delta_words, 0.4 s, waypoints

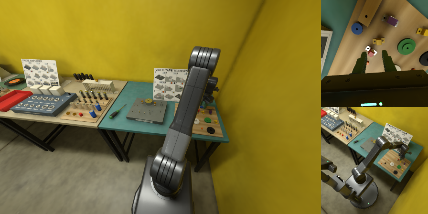R 347 607 646, 0 100 -1, 46 0 -89, 35. Base. Head 8 43. Camera 1527, 0 69 72, 100 0 0

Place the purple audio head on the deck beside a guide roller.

R right 77 down 12 near 12 cw 27 B500500500
